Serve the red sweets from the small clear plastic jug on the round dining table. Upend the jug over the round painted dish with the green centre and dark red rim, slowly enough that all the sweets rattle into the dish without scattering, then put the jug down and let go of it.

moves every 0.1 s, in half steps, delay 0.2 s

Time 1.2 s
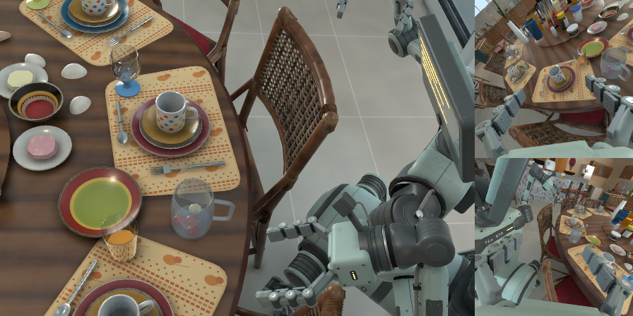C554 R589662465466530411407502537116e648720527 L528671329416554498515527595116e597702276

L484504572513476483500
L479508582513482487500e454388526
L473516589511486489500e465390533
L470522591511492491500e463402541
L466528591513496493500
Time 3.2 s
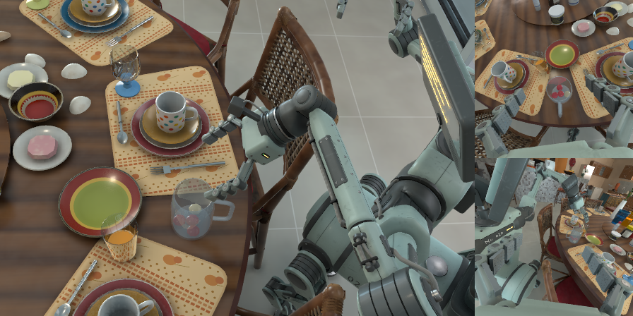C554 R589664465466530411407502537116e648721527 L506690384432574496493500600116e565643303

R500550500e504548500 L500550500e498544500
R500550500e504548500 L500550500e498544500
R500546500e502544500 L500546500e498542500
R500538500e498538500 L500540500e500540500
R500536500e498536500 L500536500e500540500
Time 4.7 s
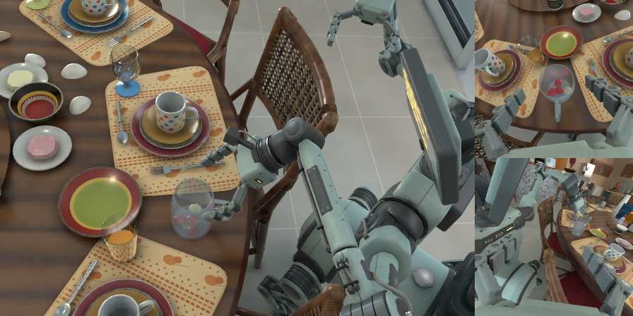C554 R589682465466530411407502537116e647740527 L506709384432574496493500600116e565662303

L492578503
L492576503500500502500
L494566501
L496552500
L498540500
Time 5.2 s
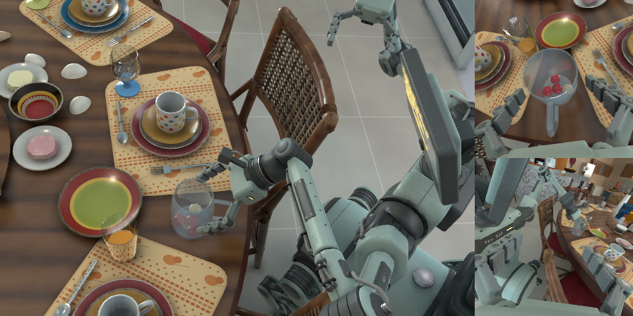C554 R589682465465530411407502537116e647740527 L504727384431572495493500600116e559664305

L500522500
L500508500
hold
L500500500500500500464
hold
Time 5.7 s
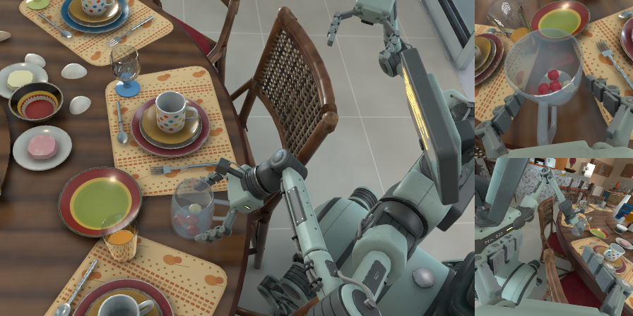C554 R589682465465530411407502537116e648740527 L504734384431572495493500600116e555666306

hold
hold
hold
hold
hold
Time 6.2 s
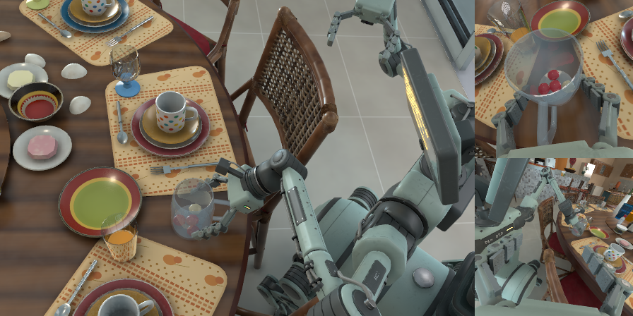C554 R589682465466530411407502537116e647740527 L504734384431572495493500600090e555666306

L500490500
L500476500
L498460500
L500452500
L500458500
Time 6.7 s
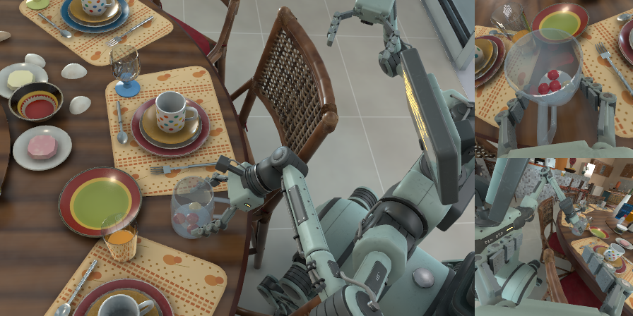C554 R589682465466530411407502537116e647740527 L504731384432573495493500600089e556666306

L502468500
L500482500
hold
hold
L500488502501498494500
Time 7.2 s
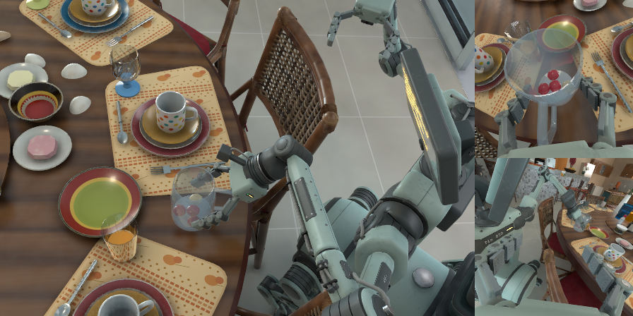C554 R589682465466530411407502537116e647740527 L504723384431573495493500600089e560665304

L498476502505496486500
L496468504506496477500
L496462504508494471500
L494452504509492465500
L494446504511490459500
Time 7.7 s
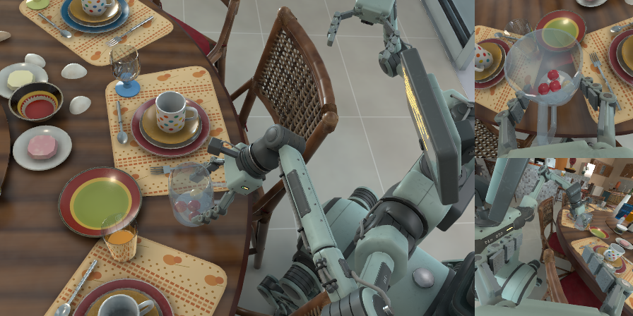C554 R589682465466530411407502537116e647740527 L503718385442581496490498600089e560664305

L492444505512488455500
L492444505512486455500
L490450503512484455500
L488456501512482455500
L484466499514480457500
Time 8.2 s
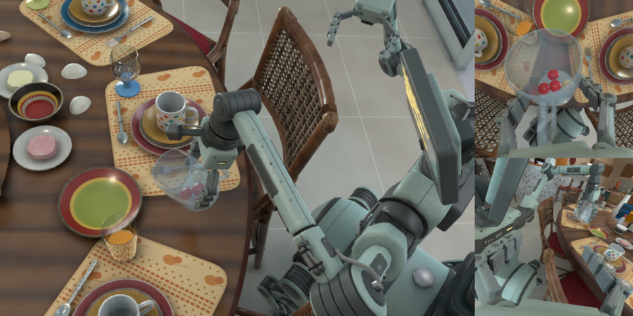C554 R589682465465530411407502537116e648740527 L501702386486599502476494597089e554660314

L480476502515478459500
L474490506515476459500
L467502513515474461500
L456522522517472464500
L447538533520470472500
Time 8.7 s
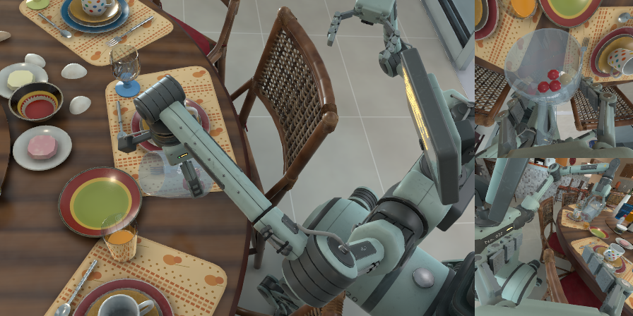C554 R589682465465530411407502537116e648740527 L496697387522596516456495590089e546659322

L442552545520474480500
L438556553519476488500
L439558557518480494500
L441558559516482499500
L447552557514484503500
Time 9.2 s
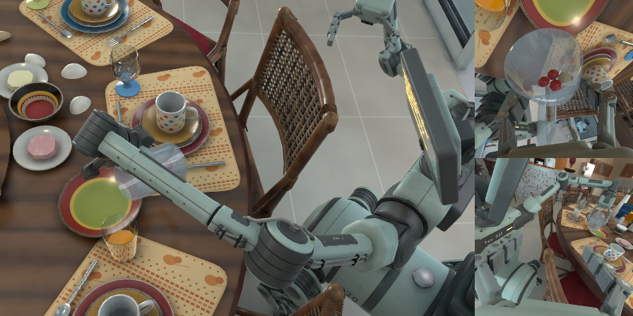C554 R589682465465530411407502537116e648740527 L479712400535584541433492574089e531669334

L452544552512488505500
L463532539510492505500
L472522530508494503500
L487508517
hold
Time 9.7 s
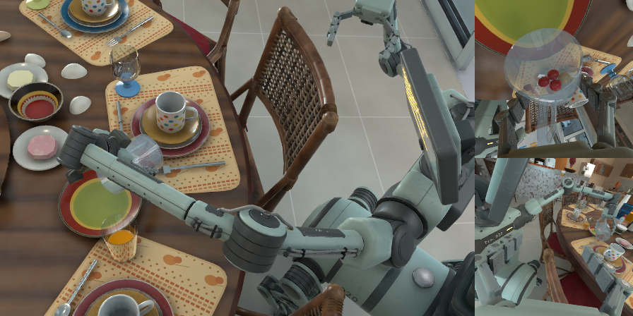C554 R589682465465530411407502537116e648740527 L467723412530579553426484566089e525675341

hold
L500498498
hold
hold
L498498500504498496500
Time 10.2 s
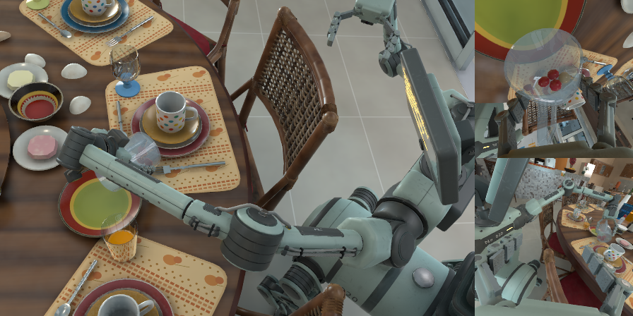C554 R589682465466530411407502537116e648740527 L467723413529579553426483565089e525675341

L496498498507496491500
L492500497511494487500
L490498497513492485500
L488496497517490483500
L488494495516490481500
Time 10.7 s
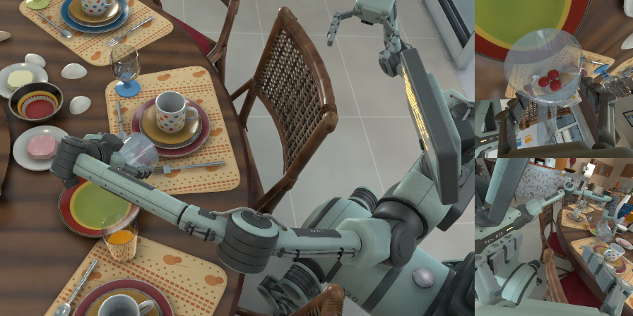C554 R589682465466530411407502537116e648740527 L465724413534572560422485561089e523679341

L490494495515492483500
L492494497511494487500
L494494497509496491500
L494496497509496493500
L494496497507496493500
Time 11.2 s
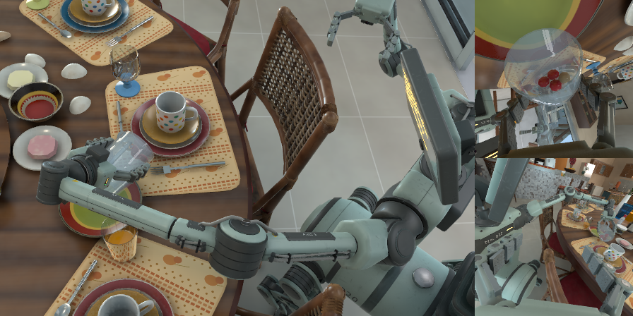C554 R589682465465530411407502537116e648740527 L463723412538560570416490554089e520685341

L496496496507496491500
L496496496507498491500
L496498494507498493500
L496496496507496493500
L496494496507496493500
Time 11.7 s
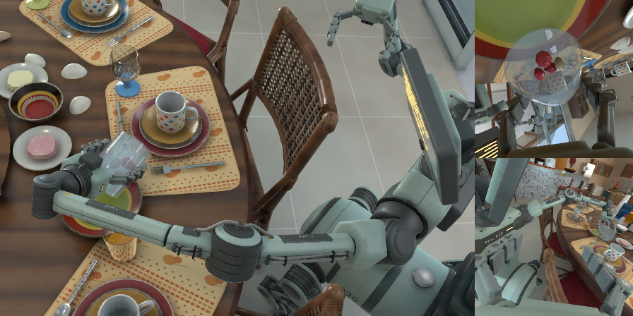C554 R589682465466530411407502537116e648740527 L461722410540551576414492551089e519688341

L496496496507498493500
L496498496507498493500
L496496496507496493500
L496494496509496493500
L496496496507498493500
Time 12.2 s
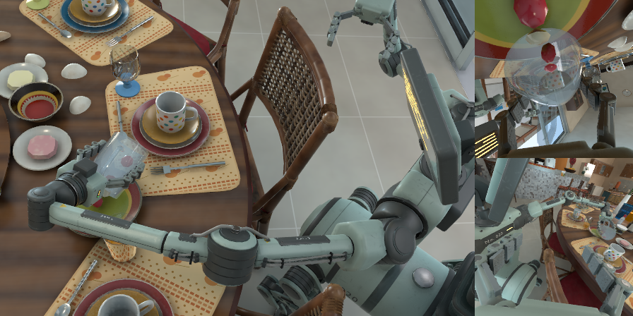C554 R589682465466530411407502537116e648740527 L460722410541543580412494548089e518692341

L496498498507498493500
L496494498507496493500
L496494496509496493500
L496494496509498493500
L496494496507498493500
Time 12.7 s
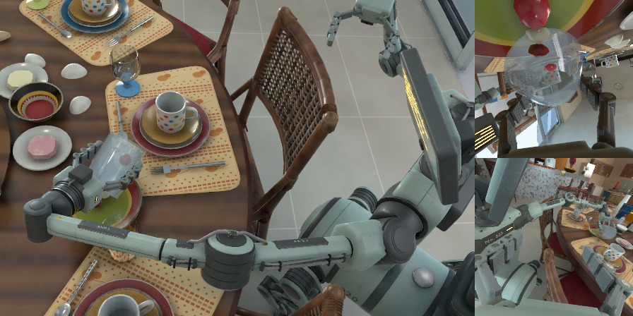C554 R589682465466530411407502537116e647740527 L458720409541534585410497544089e517695341

L496494496507498493500
L496494494509498493500
L496494496507498493500
L498494496508496495500
L498492496506498496500
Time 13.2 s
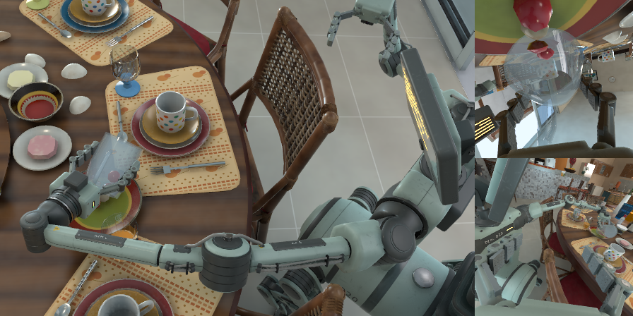C554 R589682465466530411407502537116e647740527 L457719408541524588410499543089e516698341

L498492496506498496500
L498492500506498496500
L498492498506498497500
L498492498504500498500
L500492500504500498500
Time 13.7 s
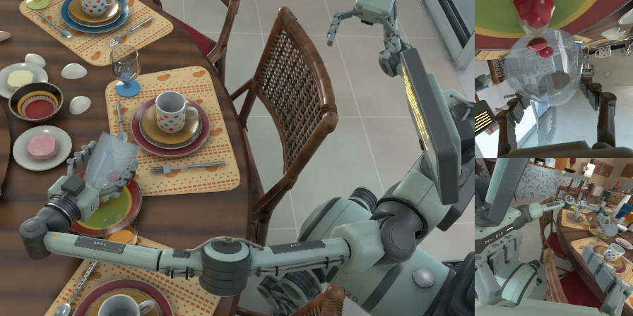C554 R589682465466530411407502537116e648740527 L456718407540517590409501540089e516700340

L500492502506498497500e498496500
L500492500506498496500e500494502
L500492500
L500494500502500498500
L500494502504500498500
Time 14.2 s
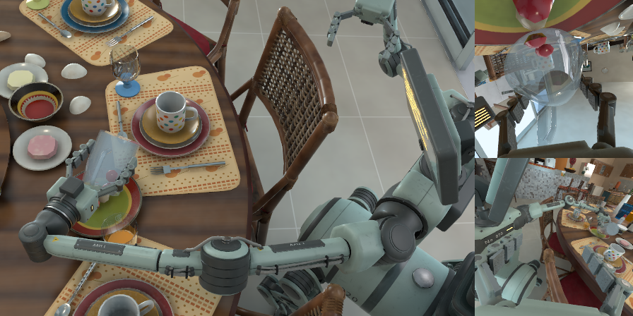C554 R589682465466530411407502537116e647740527 L456716407540512591408502540089e516700340

L503496506504498498500
L503494508504498498500
L503494508
L503494510502500500500
L503494510504500498500
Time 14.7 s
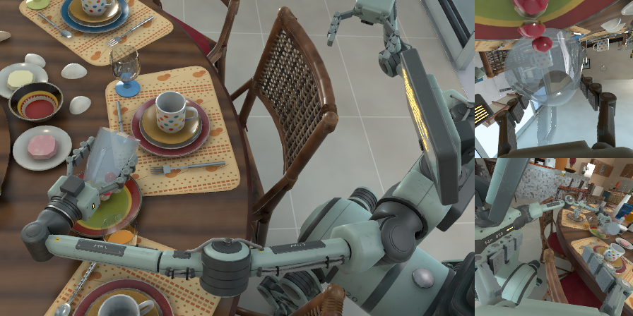C554 R589682465466530411407502537116e647740527 L456715408539508592408502539089e516700339

L503494508
L503494506504498498500
L500490504506498497500
L498488500508498497500
L496490496508498495500
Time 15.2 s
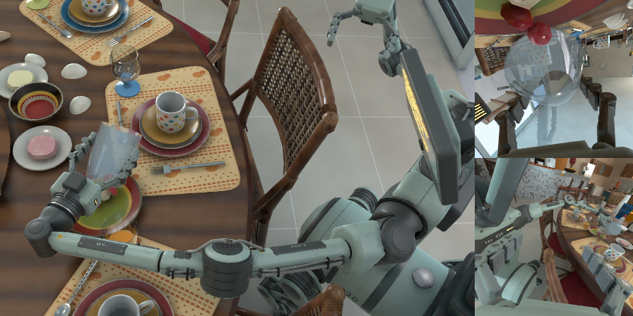C554 R589682465466530411407502537116e647740527 L457713411538505592408503538089e516700339

L495486492509498493500
L495486492510498495500
L497488492508498495500
hold
L500496500502500500500
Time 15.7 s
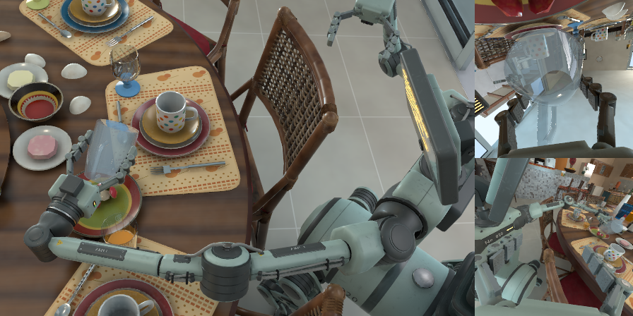C554 R589682465466530411407502537116e647740527 L456710409537496593407504537089e516701338

L500498502
hold
hold
L502498502497504506500
L504498506491506515500
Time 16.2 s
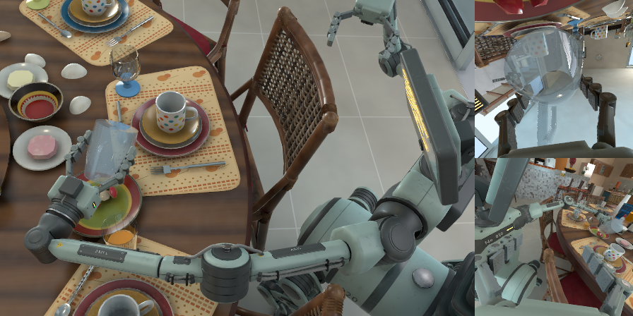C554 R589682465466530411407502537116e647740527 L456710409537494593407504537089e516702337

L507496509488508519500
L507496507486510523500
L509498509480512530500
L511498511477514536500
L515496511475516540500
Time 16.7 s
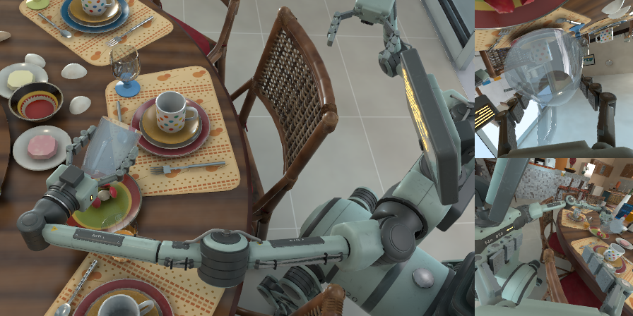C554 R589682465466530411407502537116e647740527 L457710411543511590410493544089e515699343

L519496508473518542500
L520498504474516544500
L520498502474516546500
L524500498474516544500
L526500498474516544500
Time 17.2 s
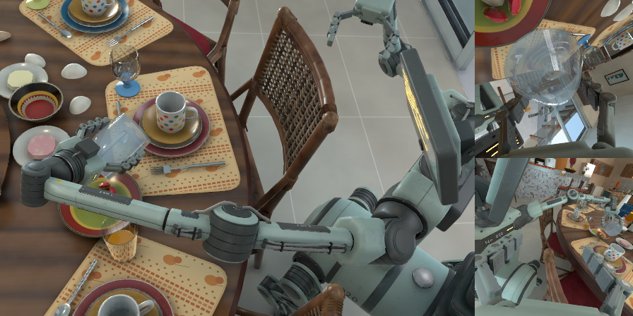C554 R589682465466530411407502537116e647740527 L462709413543549576426472561089e517687349

L529500491476516546500e549426466
L531502487476516546500e555428461
L535502483476514546500
L539504481474514546500
L542504476474512546500e562460445
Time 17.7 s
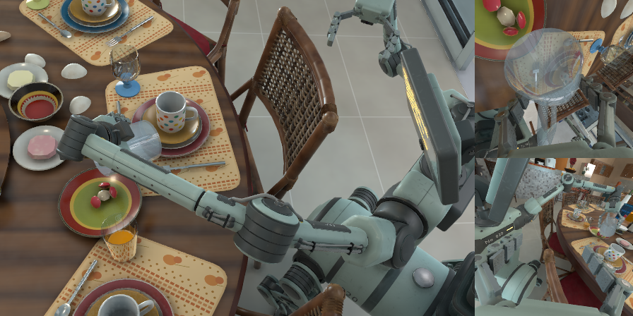C554 R589682465466530411407502536116e647740527 L469711411524580554451461578089e529668341

L546506474476512546500e561474437
L549510468476512544500e559484433
L553510463476512544500e561488437
L555516459474510546500e563496436
L558520455474508546500e563498440
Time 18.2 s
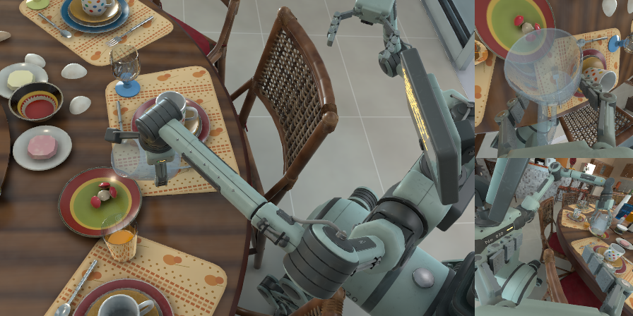C554 R589682465466530411407502536116e647740527 L481713403489594532478466591089e547658325

L560524451474506544500e559504443
L560528449472504545500e552512449
L554536453471502541500e541510464
L547540458473498536500e527504482
L533540467476496528500e502500498
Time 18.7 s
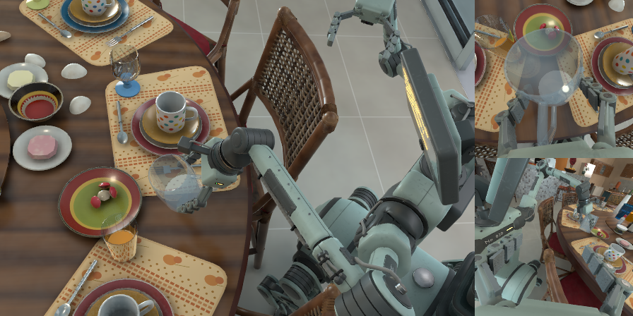C554 R589682465466530411407502537116e647740527 L497720391449585512495483598089e563658308

L520538478482494520500e481500512
L509532489487494511500e471500516
L504528496493498507500e473504514
L500524498e479506508
L500520500e486504505
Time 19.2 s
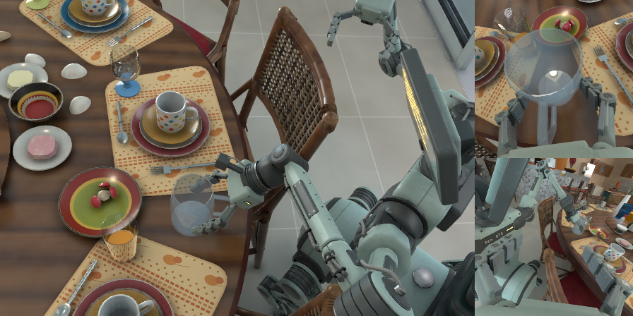C554 R589682465466530411407502537116e647740527 L504730384432573496493499600089e563659308

L502510500e496502504
Le498502502
hold
hold
L500500500500500500526
hold
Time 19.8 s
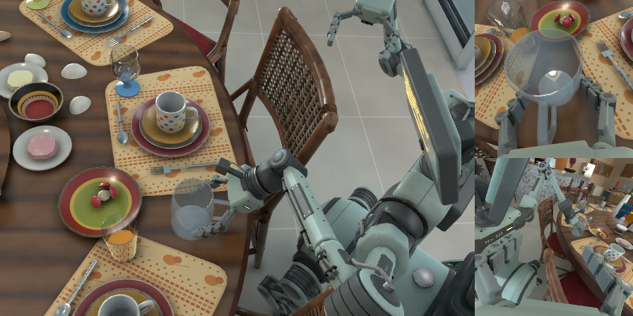C554 R589682465466530411407502537116e648740527 L504734384431573495493500600089e560660309

hold
hold
hold
hold
hold
hold
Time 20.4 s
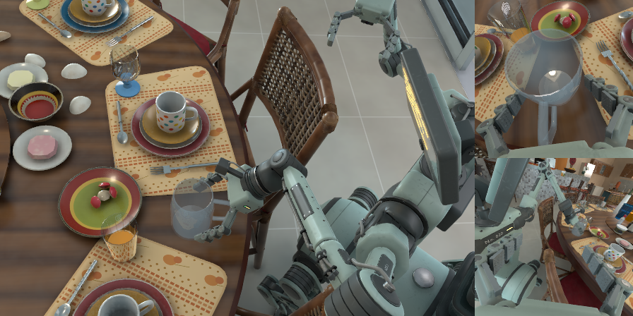C554 R589682465466530411407502537116e647740527 L504734384431573495493500600115e560660309

L500490500
L504472500
L508450501
L512432501
L518422502e521502486
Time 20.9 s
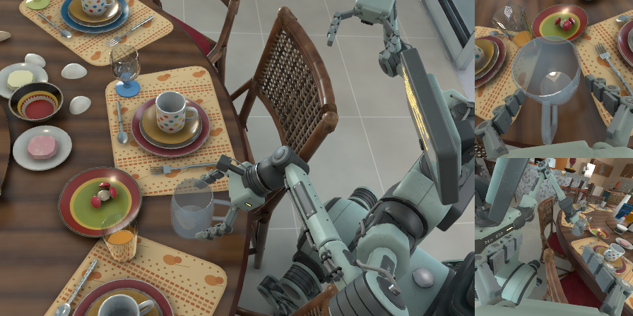C554 R589682465466530411407502537116e647740527 L504730384431573495493500600115e562659308

L526418502e511510485
L530420501e517502492
L534426503
L534440503e522488502
L526458502e500500500
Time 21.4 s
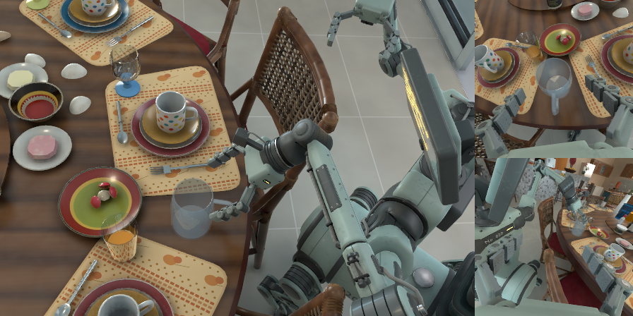C554 R589682465466530411407502537116e648740527 L511709385431573496493500600115e568659304

L516476501e488508499
Le490506501
hold
hold
L500500500
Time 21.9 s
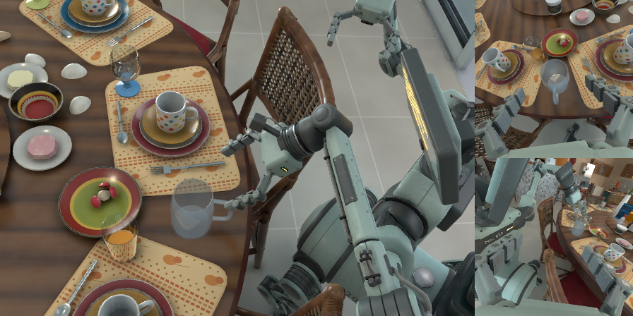C554 R589682465466530411407502537116e648740527 L516700385431573495493500600115e569659304

hold
hold
hold
hold
hold
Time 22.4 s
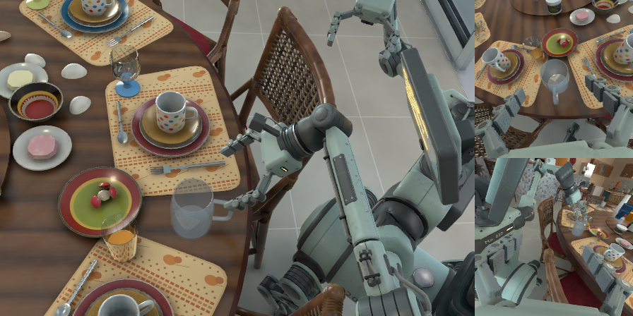C554 R589682465466530411407502537116e648740527 L516700385431573495493500600115e569659304

hold
hold
hold
hold
hold
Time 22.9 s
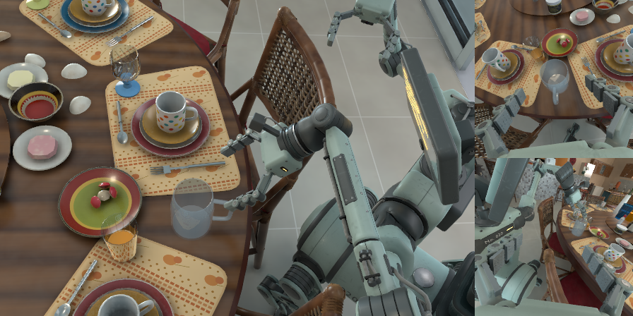C554 R589682465466530411407502537116e648740527 L516700385431573495493500600115e569659304

done
